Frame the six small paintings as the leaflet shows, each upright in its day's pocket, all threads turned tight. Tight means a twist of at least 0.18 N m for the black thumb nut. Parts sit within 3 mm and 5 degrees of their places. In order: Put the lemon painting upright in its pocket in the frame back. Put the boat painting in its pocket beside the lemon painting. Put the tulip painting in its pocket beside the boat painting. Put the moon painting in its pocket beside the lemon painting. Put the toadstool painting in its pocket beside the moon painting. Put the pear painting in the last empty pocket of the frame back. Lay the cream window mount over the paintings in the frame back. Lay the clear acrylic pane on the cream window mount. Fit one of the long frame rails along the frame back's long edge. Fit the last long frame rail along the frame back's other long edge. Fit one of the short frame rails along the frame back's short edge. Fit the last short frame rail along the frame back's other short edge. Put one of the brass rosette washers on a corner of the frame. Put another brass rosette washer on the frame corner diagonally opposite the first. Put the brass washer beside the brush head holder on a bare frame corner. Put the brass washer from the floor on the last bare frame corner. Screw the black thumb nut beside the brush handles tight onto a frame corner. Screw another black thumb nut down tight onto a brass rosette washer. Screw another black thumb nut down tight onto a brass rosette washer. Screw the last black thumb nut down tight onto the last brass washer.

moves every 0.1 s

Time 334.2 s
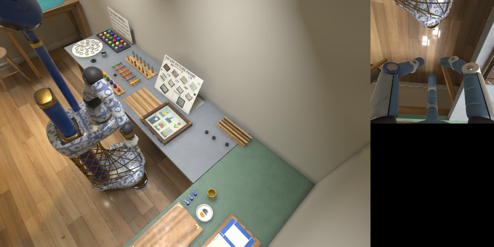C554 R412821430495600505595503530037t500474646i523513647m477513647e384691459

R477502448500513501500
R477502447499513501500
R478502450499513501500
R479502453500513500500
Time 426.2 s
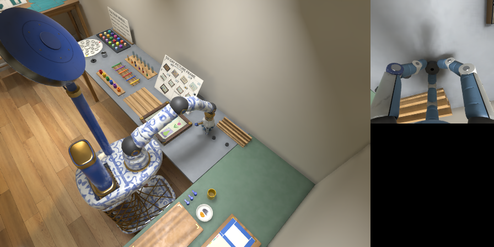C554 R539834478500600500515500599023t500480645i517510646m483509646e491722438

R485468513
R475472522
R467478530
R461485534
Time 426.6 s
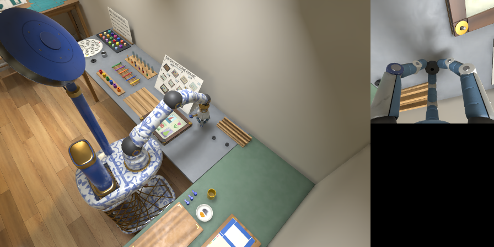C554 R530824486500600500515500599023t500480645i517510646m483509646e483713441

R459490536
R459493536500499500500
R459495537
R459497536
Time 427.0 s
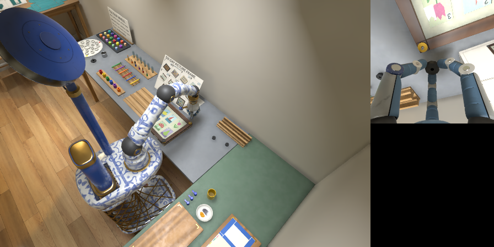C554 R511821503501600500515500599023t500480645i517510646m483509646e474710448

R459498536
R459499536
R459500537
R459500537
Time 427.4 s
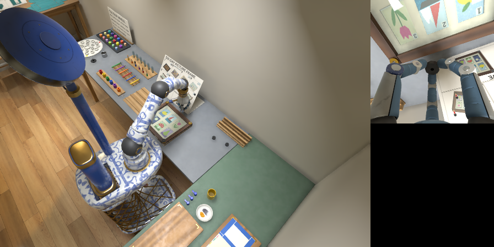C554 R493821518500600500515500599023t500480645i517510646m483509646e466712457

R459500536
R459500536
R459500536
R460500535i494495497m508494496
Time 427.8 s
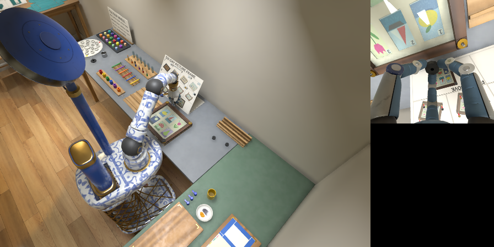C554 R476821534500600500515500599023t500480645i517510646m483509646e458716465

R462500533
R469500527500500500500
R477500521
R486501512
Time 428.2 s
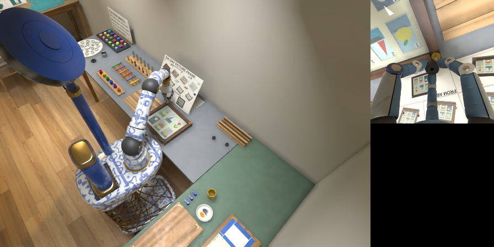C554 R464821544501600500515500599023t500480646i517509646m484509646e451722472

R494502505
R499503501
R500501500
hold
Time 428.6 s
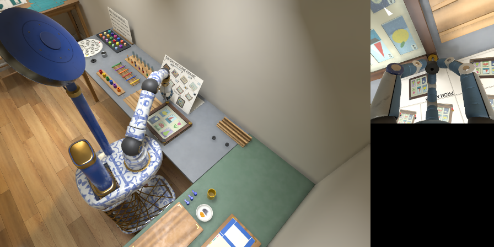C554 R463822545500600500515500599023t500480646i517509646m484509646e450723473

hold
Ri493497497m507494496
hold
R501502500
R501505501
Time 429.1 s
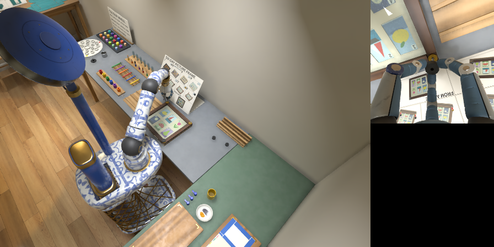C554 R463821545500600500515500599023t500480646i517509646m483509646e450723473

R501506501
R501505501
R501504501
R501505501
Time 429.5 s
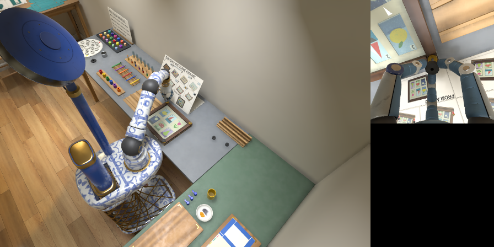C554 R464824545500600500515500599023t500480646i517509646m483509646e450725474

R501505501
R500505501
R500505500
R500505500
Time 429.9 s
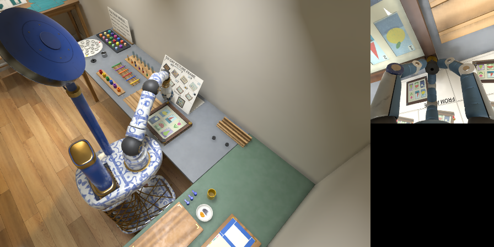C554 R464826546500600500515500599023t500480646i517509646m483509646e451726475

R500505500
R500505500
R500505500
R500505499
